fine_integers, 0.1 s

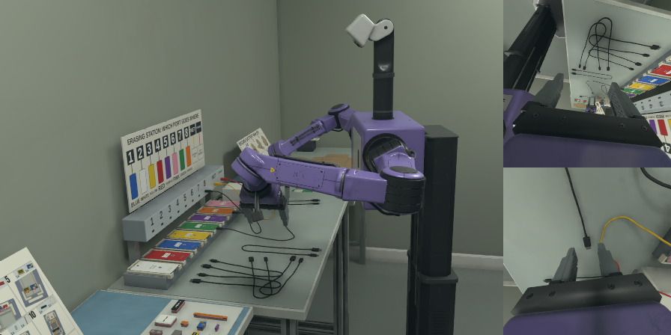R 387 -357 66, 1 -10 -99, 100 9 0, 40. L 398 330 241, -12 -56 -82, 98 -21 0, 84. Base. Camera 316 1574 691, 9 -97 -24, -100 -8 -5
38742,-35696,6624,20719,22588,-1087,3975,39750,32956,24093,20880,16812,-6600,8400,0,0,0

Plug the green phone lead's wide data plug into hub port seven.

38698,-35778,5514,20719,22591,-1094,3175,39776,32961,24078,20881,16816,-6602,8400,5,0,0
